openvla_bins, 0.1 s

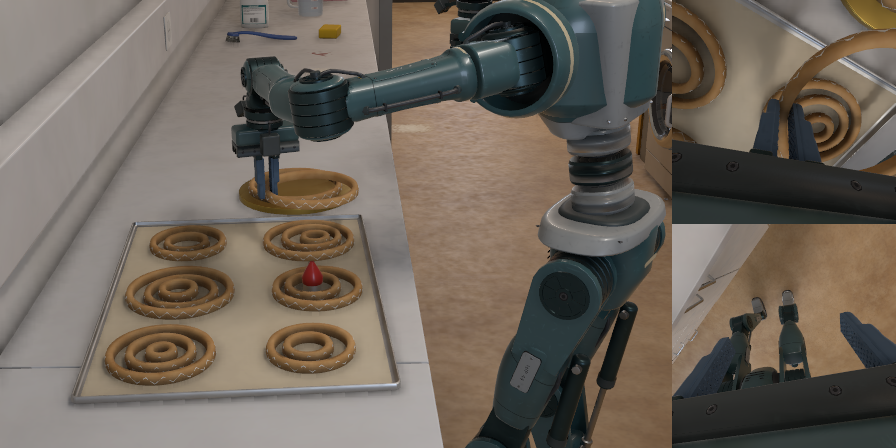R 273 -296 2001, 1 93 37, 57 -31 76, 110. L -122 -60 1777, 1 93 37, 95 -12 27, 11. Base. Camera 689, -1 -93 -37

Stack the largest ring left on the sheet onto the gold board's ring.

128 128 128 128 128 128 255 126 124 146 129 114 123 20 128 128 128
